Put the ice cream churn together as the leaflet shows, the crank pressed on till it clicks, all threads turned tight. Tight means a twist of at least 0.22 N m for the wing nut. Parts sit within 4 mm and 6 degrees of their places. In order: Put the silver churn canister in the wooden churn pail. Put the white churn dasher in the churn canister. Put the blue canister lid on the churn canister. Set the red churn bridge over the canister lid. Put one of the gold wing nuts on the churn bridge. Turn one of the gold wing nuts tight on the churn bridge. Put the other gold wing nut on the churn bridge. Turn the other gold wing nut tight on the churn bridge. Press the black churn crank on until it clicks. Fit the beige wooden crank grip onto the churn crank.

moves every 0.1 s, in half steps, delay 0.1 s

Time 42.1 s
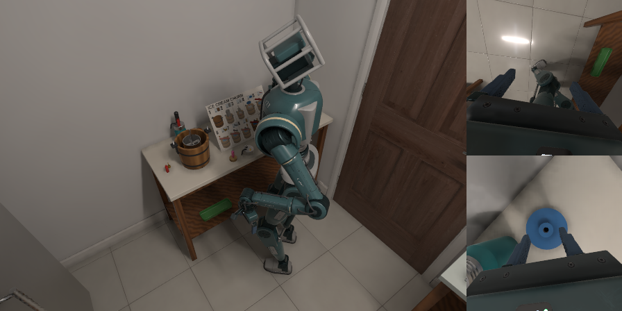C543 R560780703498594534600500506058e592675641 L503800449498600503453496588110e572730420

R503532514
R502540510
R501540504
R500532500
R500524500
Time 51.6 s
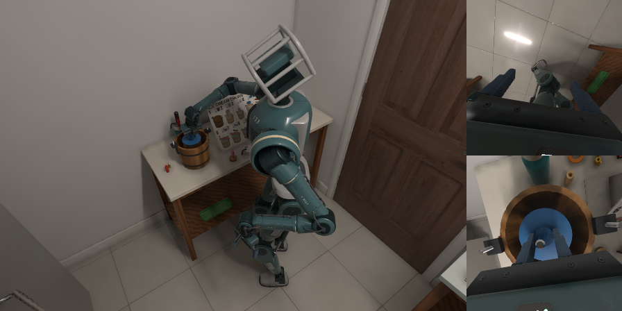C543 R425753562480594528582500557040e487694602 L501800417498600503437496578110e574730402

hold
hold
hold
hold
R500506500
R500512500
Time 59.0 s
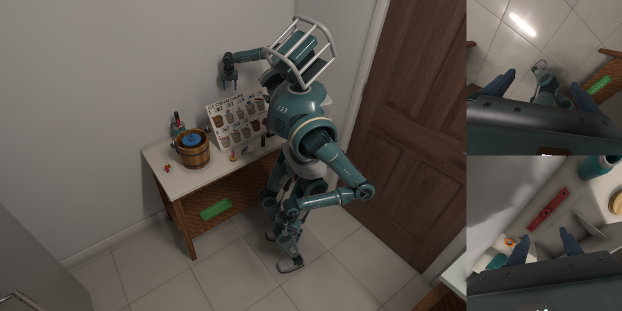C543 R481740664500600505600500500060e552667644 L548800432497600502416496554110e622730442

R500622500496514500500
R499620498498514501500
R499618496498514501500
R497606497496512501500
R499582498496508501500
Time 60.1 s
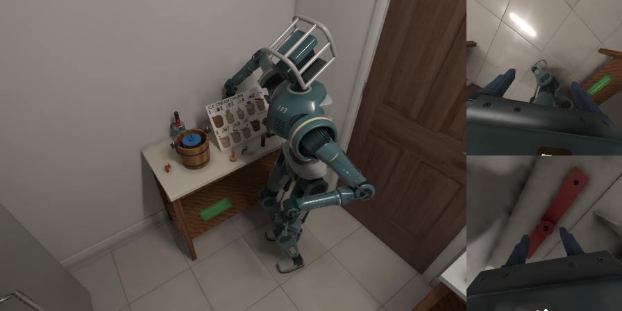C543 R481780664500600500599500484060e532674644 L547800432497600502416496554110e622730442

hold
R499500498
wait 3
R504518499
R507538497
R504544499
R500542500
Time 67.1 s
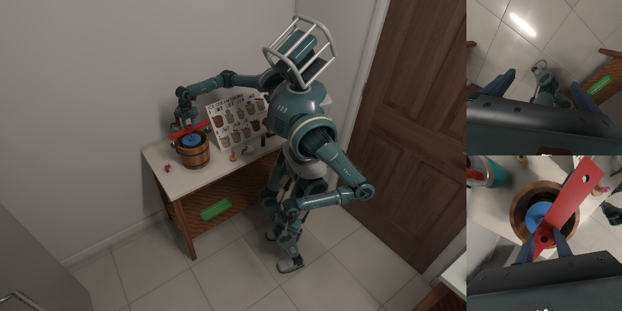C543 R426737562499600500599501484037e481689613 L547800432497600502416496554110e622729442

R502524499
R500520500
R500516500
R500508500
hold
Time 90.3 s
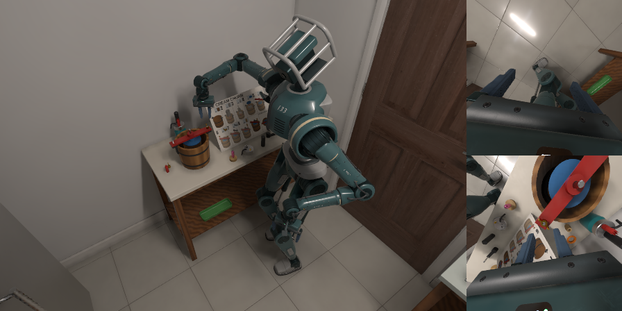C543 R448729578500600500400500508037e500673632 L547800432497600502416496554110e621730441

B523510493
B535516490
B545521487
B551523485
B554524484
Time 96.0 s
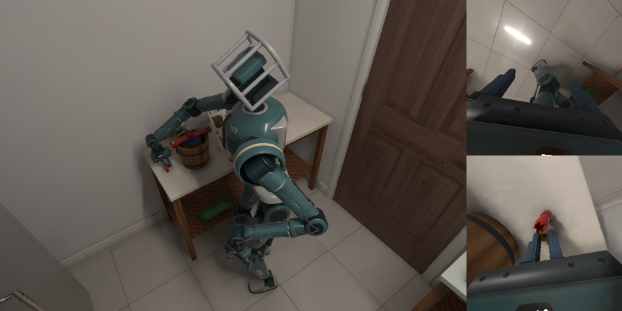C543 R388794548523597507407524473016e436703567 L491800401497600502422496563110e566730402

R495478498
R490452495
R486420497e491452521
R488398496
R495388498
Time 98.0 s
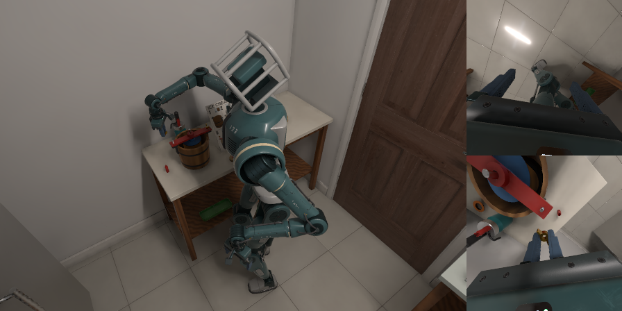C543 R395733547499600509507509401016e449673594 L491800401497600502422496563110e566730402

R524500495492416497500
R525502497492416495500
R525502499493420494500
R523504500494428496500
R516514498497450497500
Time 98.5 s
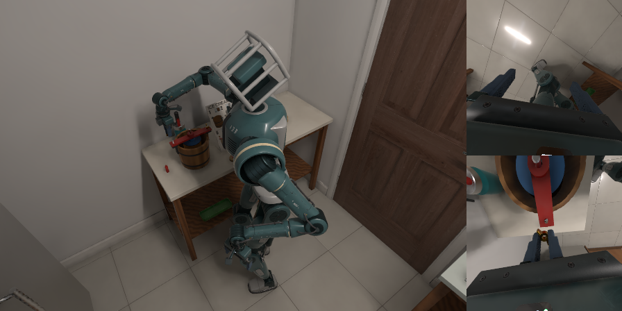C543 R402733546499600501574501433016e455674599 L491800401497600502422496563110e566730402

R508522499499476498500
R502516499499490498500
R500506500
hold
hold
R501504502503500497500
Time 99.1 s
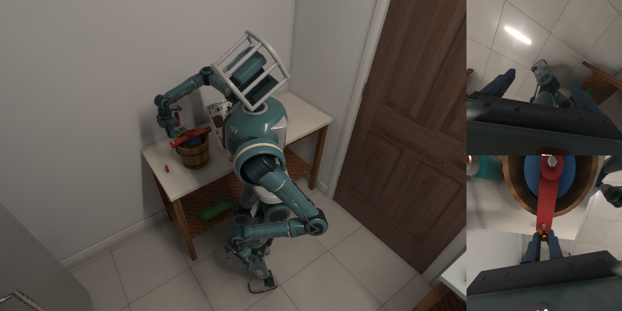C543 R403736546500600500581500442016e456675599 L491800401497600502422496563110e566730402

R503512503504500494500
R503520503503500492500e492498495
R501524502
R498522501
R501520502
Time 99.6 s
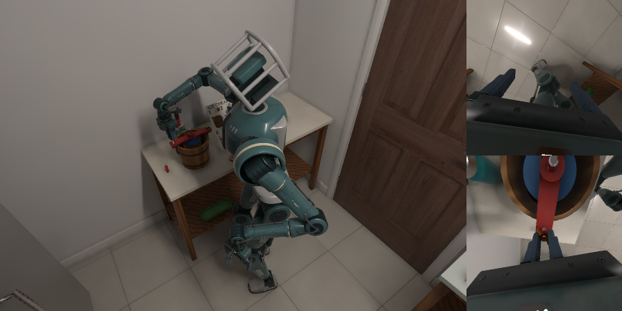C543 R403741547505600502581497442016e454676598 L491800401497600502422496563110e566729402

R500516500
R500514500
R500508500
hold
hold
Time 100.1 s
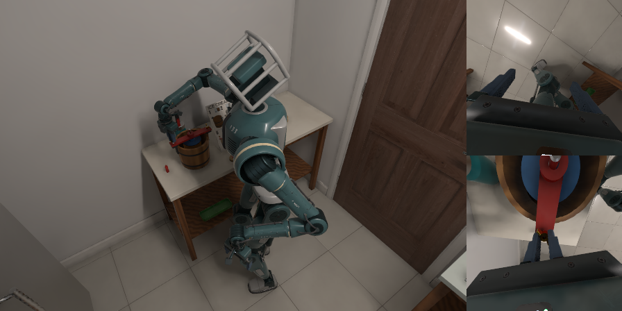C543 R403744547505600502581497442016e454677598 L491800401497600502422496563110e566730402

R500506500
R500512500500508500500
R500510500500548500500
R498504501500584500532
R498502501500562500500
R500500500500522500500
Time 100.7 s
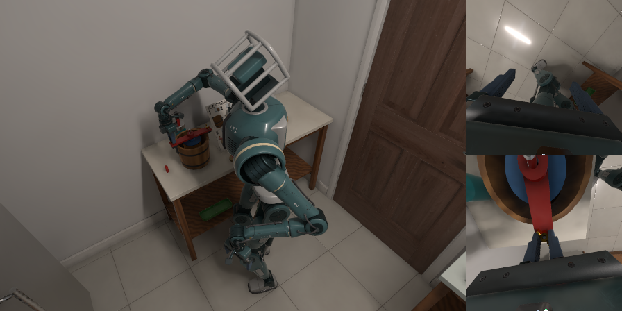C543 R403746547505600501553498415026e454678598 L491800401497600502422496563110e566730402

hold
hold
hold
R500500500500496500500
R500494500499476503500
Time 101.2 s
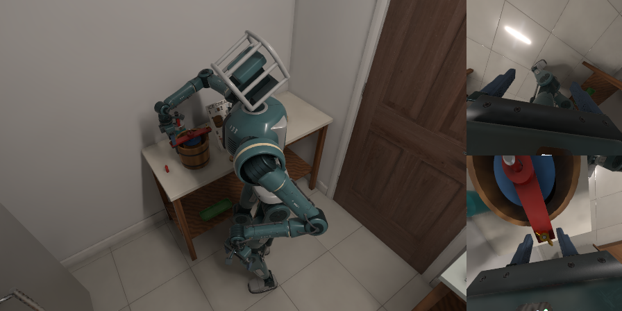C543 R403746547505600500549498413048e454678598 L491800401497600502422496563110e566730402

R500490500498456507500
R500488500498446507500
R500488500500448506500e507488506
R489492498500470504500
R475498497
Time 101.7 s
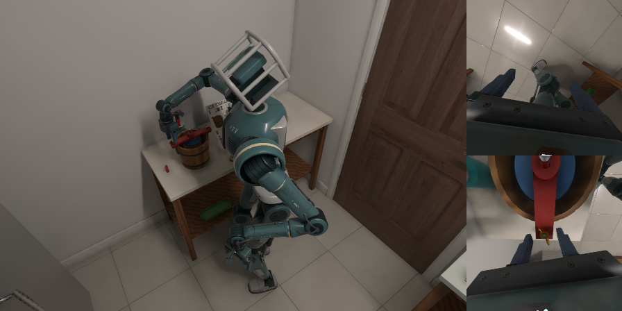C543 R403743547500600501580501439048e455676599 L491800401497600502422496563110e566730402

R463500493
R459500492
R462500506500500500500
R471500524
R485500540
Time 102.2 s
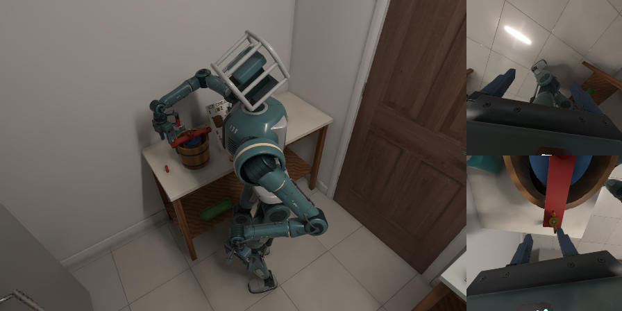C543 R393743547500600500581500441049e450677595 L491800401497600502422496563110e566730402

R503500548
R523502543
R536502533
R542502514
R540500493
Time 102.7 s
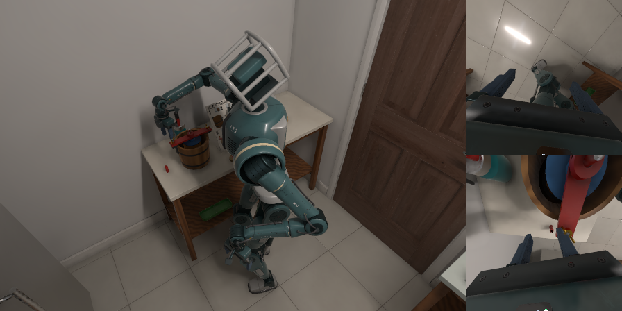C543 R398743557499600500580500440048e459676601 L491800401497600502422496563110e566730402

R528500472
R515502460
R495502453
R475500456
R461498470
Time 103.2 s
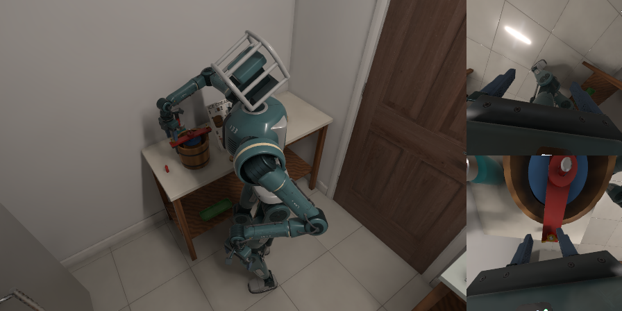C543 R401744548500600500580500440048e454677598 L491800401497600502422496563110e566730402

R456498487
R464500512
R473500530
R488500543
R508500548e526488522
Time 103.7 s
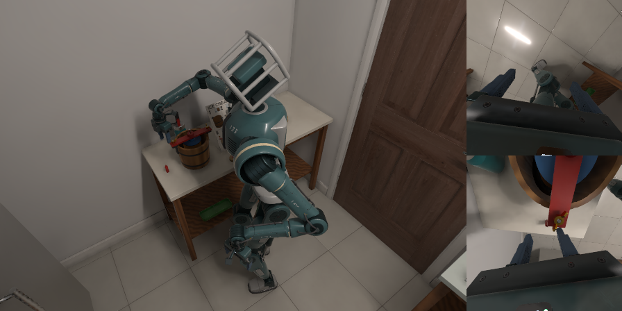C543 R392744549500600500580500441048e452678596 L491800401497600502422496563110e566730402

R528500541e533492526
R541500529e539498528
R542502510
R537502486
R524502467
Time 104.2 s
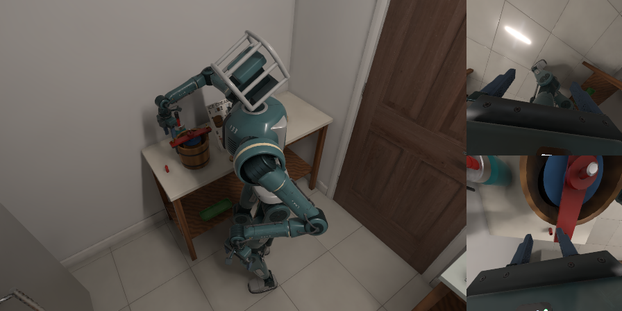C543 R400744556499600500580501440048e460676602 L491800401497600502422496563110e566730402

R510502458
R489500455
R471500458
R460500473
R457500493
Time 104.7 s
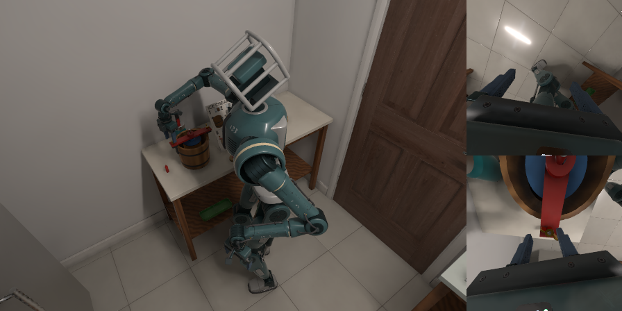C543 R398744546500600500580500441048e452677596 L491800401497600502422496563110e566730402

R464500518
R474498533
R494500545
R513500546
R531500537
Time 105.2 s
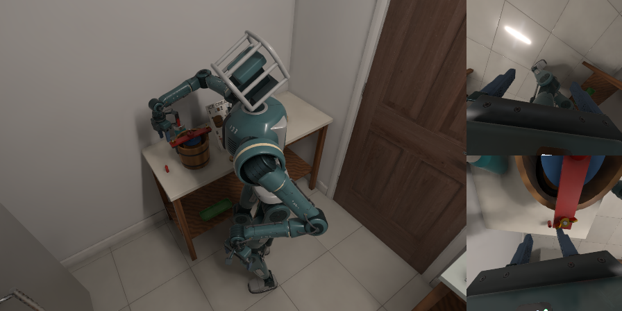C543 R393744552500600500580500440048e454677598 L491800401497600502422496563110e566730402

R542502525
R542502503
R535500480
R521500464
R506500459e477496485
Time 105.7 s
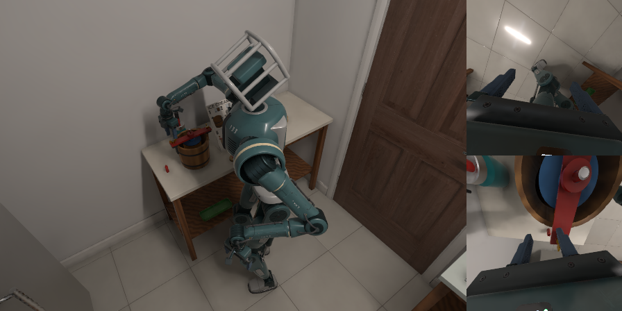C543 R402744554499600500580501440048e459677601 L491800401497600502422496563110e566730402

R501500468
hold
hold
hold
R500500496500476500500
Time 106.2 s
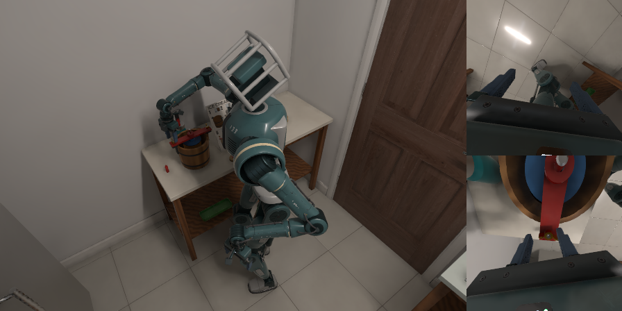C543 R402744549500600500580500441048e457677600 L491800401497600502422496563110e566730402

R503500490500448500500
R505500490502424499500
R503500492502408499500
R502502495500402500500
R501502497500402500500e501492502
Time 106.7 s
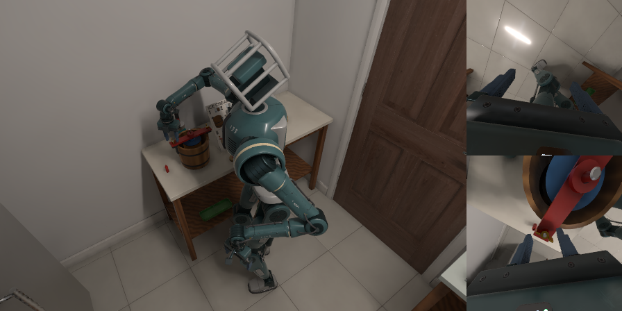C543 R403744547500600500600500500048e456677599 L491800401497600502422496563110e566730402

R500500500500420500500
R500500500502440499488
R500508500502468499500
R500516500500490500460
R500512500500500500464
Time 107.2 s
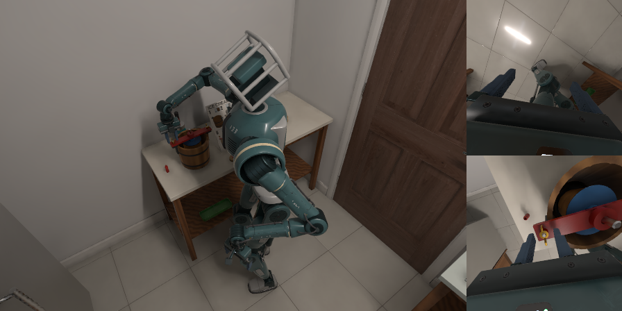C543 R403745547500600501585500553032e455677599 L491800401497600502422496563110e566730402

hold
R500500500500500500500
R500500500500506500500
R500500500498540501500
R500500500498576501500
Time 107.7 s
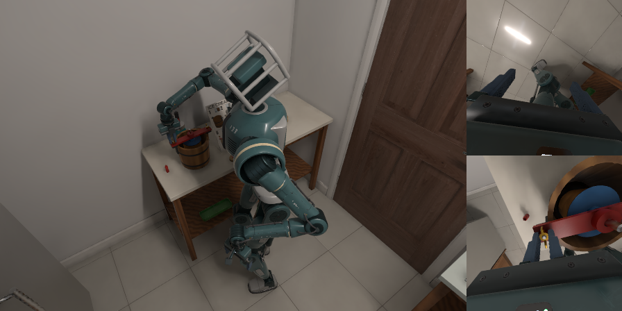C543 R403746547500600500588500548017e455677599 L491800401497600502422496563110e566730402

R500500500498598501500
R500500500498612501500
R500500500498618501500e500500500
R501500502498618501500
R500500500500606500500
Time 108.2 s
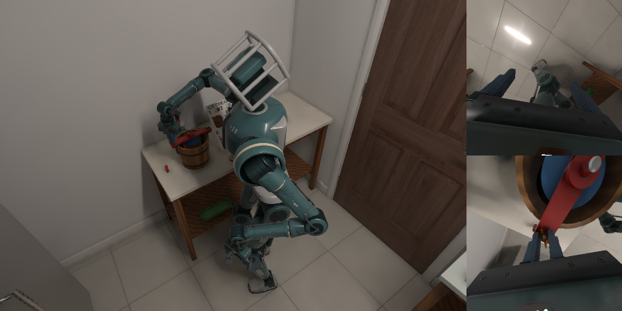C543 R403747547500600500588500453017e456678599 L491800401497600502422496563110e566730402

R500500500500588500500
R500500500500552500500
hold
R500500500500506500500
hold
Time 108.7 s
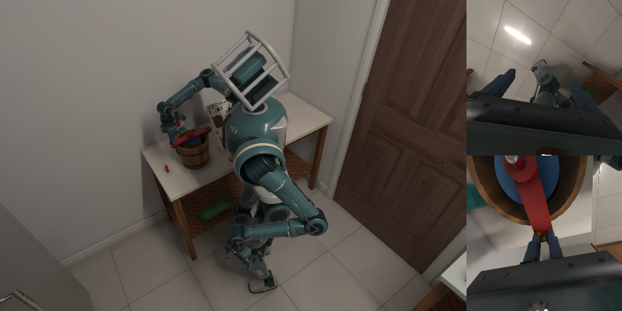C543 R403747547500600500553500415016e456678599 L491800401497600502422496563110e566730402

R500500500500506500500
R500500500500522500500
R500500500500536500500
R500500500500528500500
hold
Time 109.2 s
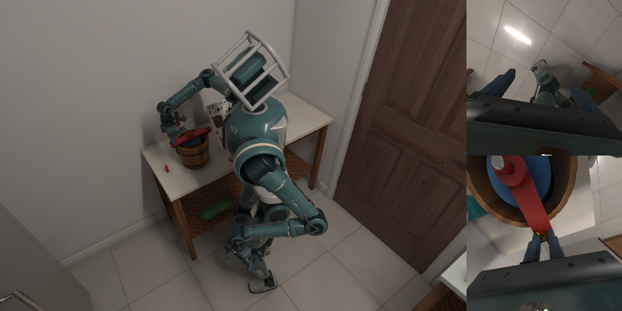C543 R403747547500600500539500408017e456679599 L491800401497600502422496563110e566730402

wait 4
R503500501
hold
hold
R503500501500522500500e501490502
R503500501500538500500
R503500501500530500500
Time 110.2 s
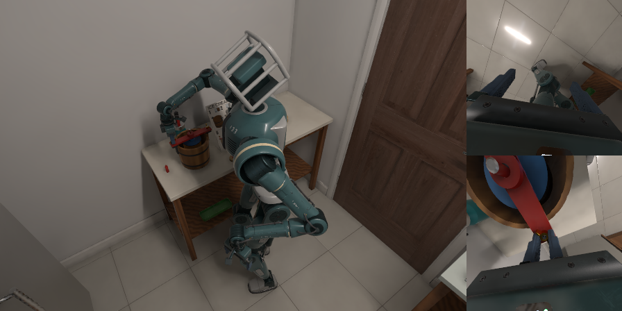C543 R403747547500600500530500405017e455677599 L491800401497600502422496563110e566730402

R503500501500516500500
hold
hold
R503498501500500500519
R503496501500496500500
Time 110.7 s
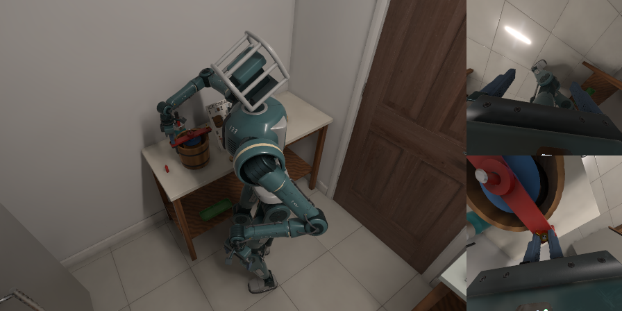C543 R403747547500600500524500403017e455677599 L491800401497600502422496563110e566730402

R503496501500496500500
hold
hold
hold
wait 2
R500482500
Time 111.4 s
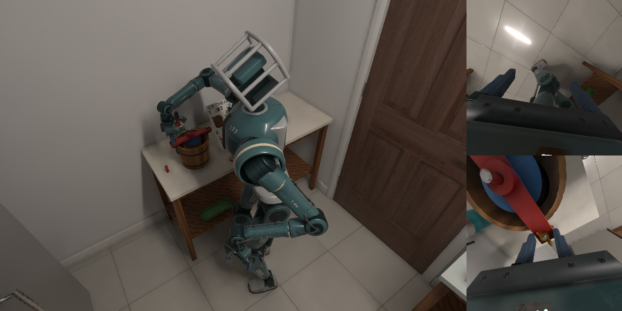C543 R403746547500600500525500403036e456677599 L491800401497600502422496563110e566730402

R500460500
R500440500
R502430499
R502440499
R500458500
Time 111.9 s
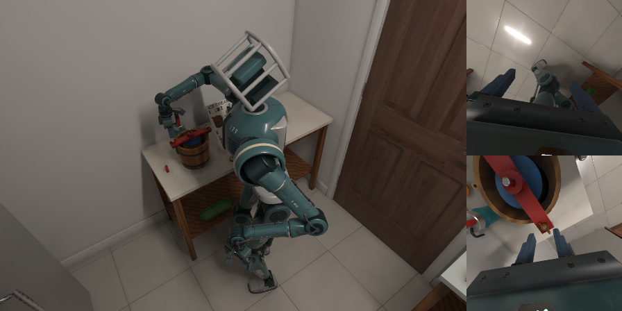C543 R404731547500600500525500403036e457674600 L491800401497600502422496563110e566730402

R500478500
hold
hold
hold
B496500497
B487501486
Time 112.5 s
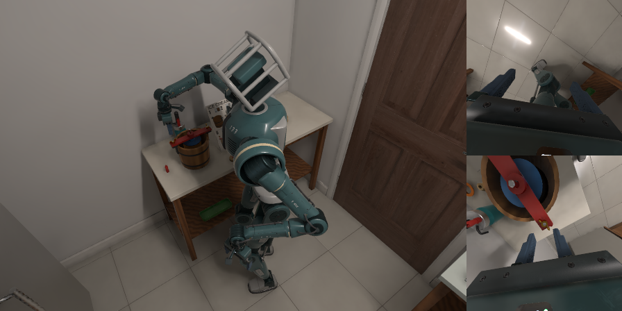C543 R404729547500600500525500403036e458673600 L491800401497600502423496563110e566730402

B473503472
B460506459
R504496500 B450508449
B444509442
B442509440
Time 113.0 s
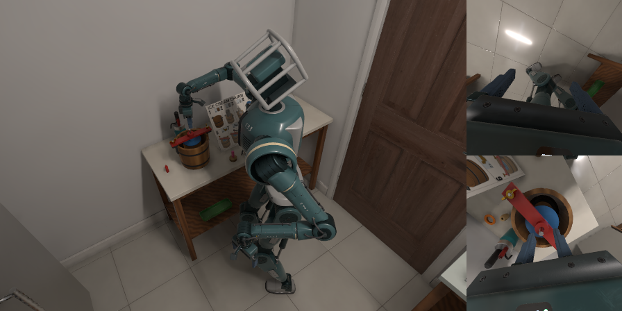C543 R439728564500600500509500400036e500673608 L501800406498600503434496575110e575730395

B443508440
B448508446
B457507455
B467505465
B480502479
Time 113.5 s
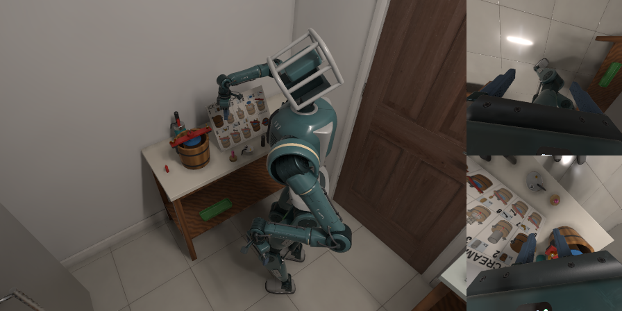C543 R484728576500600500490500401036e552673607 L515800409498600503449496586110e585730384

hold
hold
hold
hold
hold
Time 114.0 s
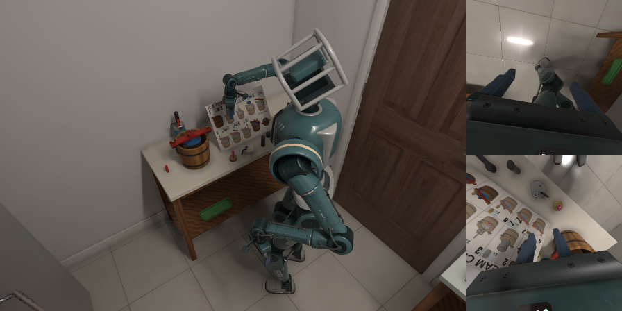C543 R486728577500600500489500401036e555673607 L515800409498600503450496587110e585730383

hold
hold
R514514510500508500516
R534530521500518500500
R552546536500526500500
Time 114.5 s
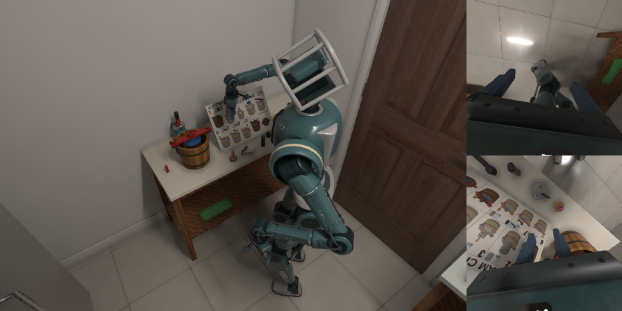C543 R490731579500600500482500402045e559674608 L515800409498600503450496587110e585730383

R566558543500534500500
R572566548500538500500
R575568551500538500500
R577568550500538500500
R575566551500540500500
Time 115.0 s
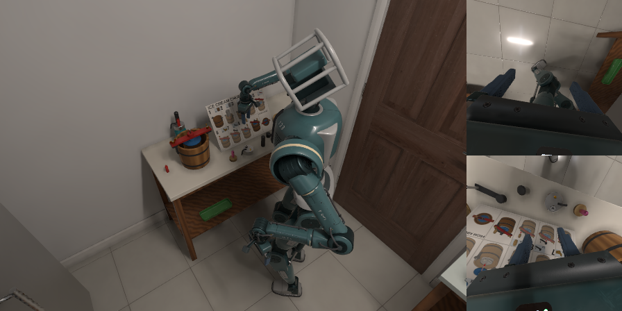C543 R510749592500600500449500414052e581676609 L515800409498600503450496587110e585730383

R575568551500540500500
R575568551500538500500
R575568551500538500500
R575566551500538500500
R572564548500538500500
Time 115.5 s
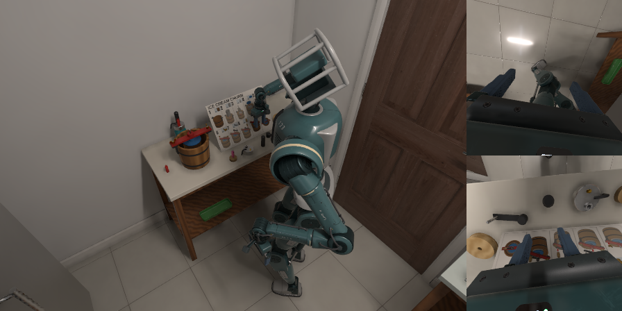C543 R531768606500600500421500439052e595674606 L515800409498600503450496587110e585730383

R565560542500534500500
R546552530500526500500
R523538517500516500500
R508522505502508499500
hold
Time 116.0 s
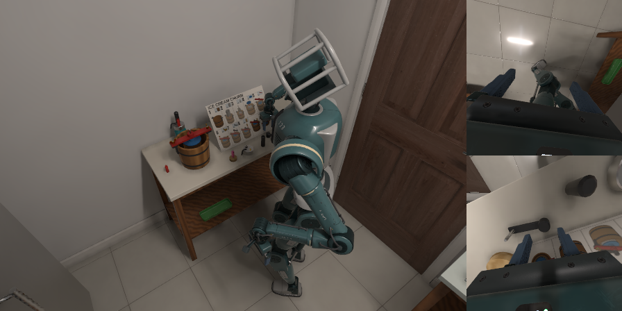C543 R541780613500600500410500457052e596674606 L515800409498600503450496587110e585730383

hold
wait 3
R498500501
R496500501
hold
hold
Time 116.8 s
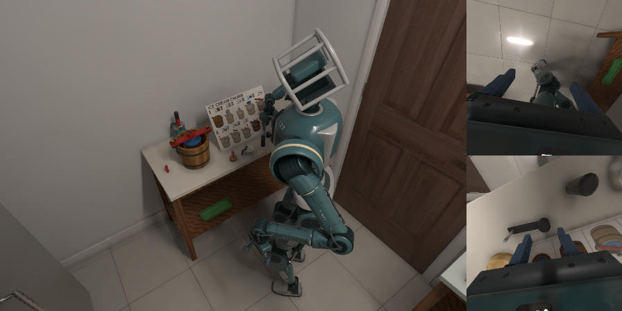C543 R541780613501600500410501457052e596674606 L515800409498600503450496587110e585730383

hold
R503518497499500503500
R506538493
R505544496
R499542498
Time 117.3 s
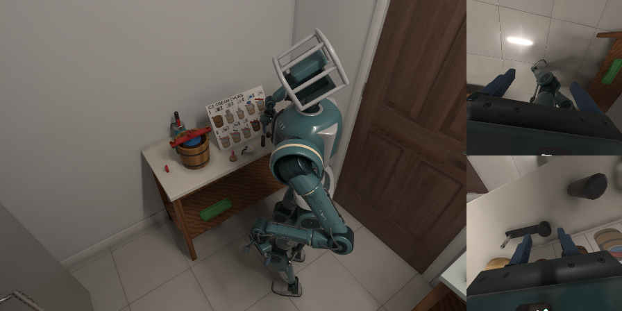C543 R542787612499600500410499457052e592676607 L515800409498600503450496587110e585730383

R500536500
R498526501
R500512500
hold
R500500500
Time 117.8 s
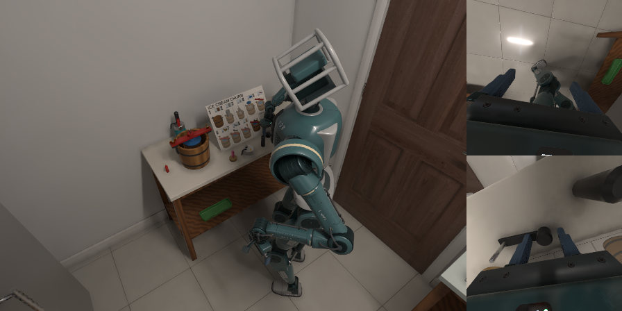C543 R542793612500600500410499457052e588678607 L515800409498600503450496587110e585730383

R500500500500500500460
R500500500500500500460
R500500500500500500460
R500500500500500500462
hold
hold
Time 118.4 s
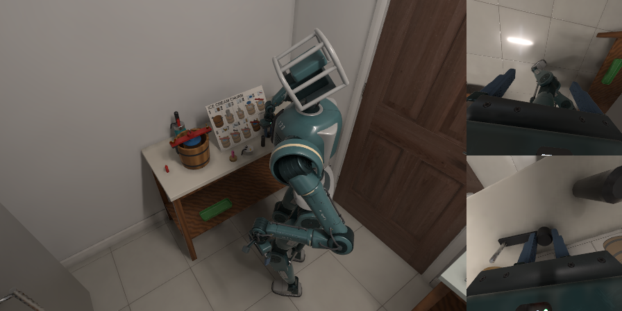C543 R542793612500600500410499457030e588678607 L515800409498600503450496587110e585730383

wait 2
R500476500
R500450500
R500420500e554476486
R502398499e569476480
R502386499e574482474
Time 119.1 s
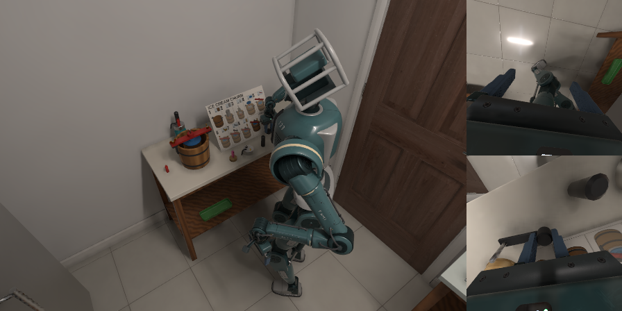C543 R542779612499600500410500457030e600673604 L515800409498600503450496587110e585730383

R501382497
R501382497
R502380499
R500382500
R500382500e525504486
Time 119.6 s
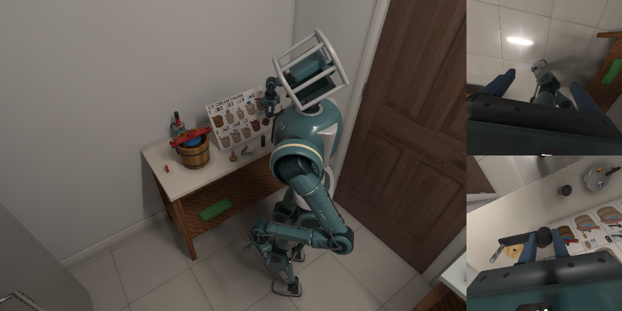C543 R542746612499600500410499457030e614670597 L515800409498600503450496587110e585730383

R499384498
R500396500
R500422500
R500446500
R499474498
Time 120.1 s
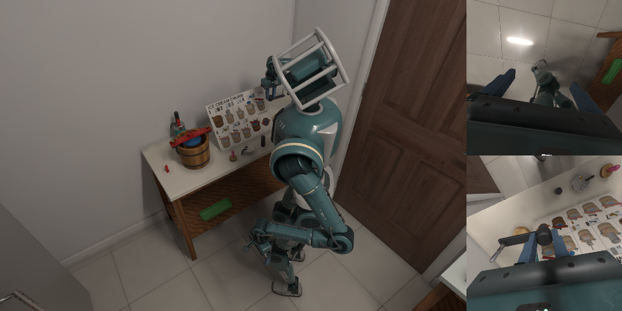C543 R542720612499600500410500457030e616670596 L515800409498600503450496587110e585729384

hold
R498500501
hold
B501500501
B507498509
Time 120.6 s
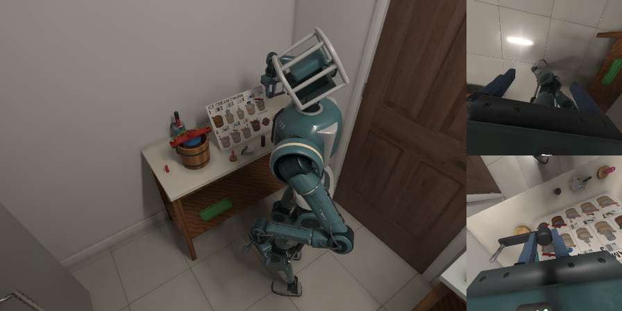C543 R542718612500600500410500457030e615670596 L515800409498600503450496587110e585729384

B518495524
B530492540
B540490554
B546489562
B549488566
